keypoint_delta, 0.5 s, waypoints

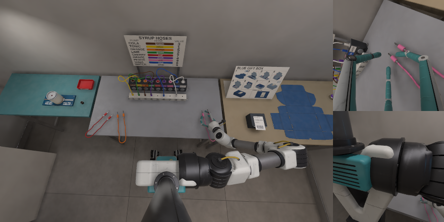R 322 1111 412, -15 60 79, 10 80 -59, 51, tips 0 -32 199, 28 16 199, -28 16 199. Base. Head 0 68. Camera 1168, -1 93 37, 100 1 0

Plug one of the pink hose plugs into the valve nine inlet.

R495538511501510492498484512t500510500i493496500m507496500 B500500500
